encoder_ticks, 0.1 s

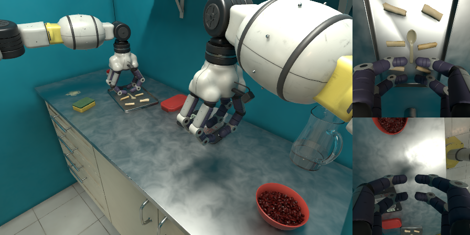R joints 104 23 -86 91 103 -99 -96, 690 -101 171, 0 0 -100, -97 26 0, 20, tips 29 -23 211, 29 23 210, -29 23 210, -29 -23 210. L joints 99 43 -102 61 98 -87 2, 874 583 8, 0 0 -100, -97 24 0, 21, tips 29 23 210, 29 -23 210, -29 -23 211, -29 22 210. Torso joints 586. Camera 223 -358 577, 63 54 -55, 66 -75 3
3226,2311,1071,3080,3215,922,954,20,29,-23,211,29,23,210,-29,23,210,-29,-23,210,3171,2543,883,2740,3167,1054,2075,21,29,23,210,29,-23,210,-29,-23,211,-29,22,210,586

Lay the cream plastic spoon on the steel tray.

3227,2311,1072,3081,3215,921,954,20,30,-23,210,29,23,210,-29,22,210,-29,-23,210,3192,2542,872,2742,3178,1043,2075,24,29,25,210,29,-26,210,-29,-26,211,-29,25,210,586
